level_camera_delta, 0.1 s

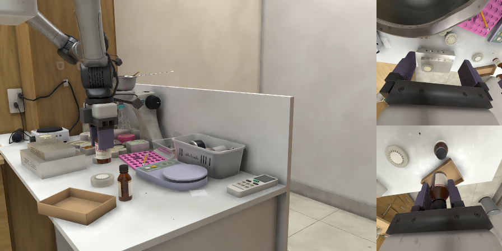R -226 198 816, 0 100 0, 61 0 -79, 37. L -350 85 1269, 0 100 0, 61 0 -79, 94. Camera 364, 0 19 98, 100 2 0

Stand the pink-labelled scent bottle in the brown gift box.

R461514472500500500497 L500500500
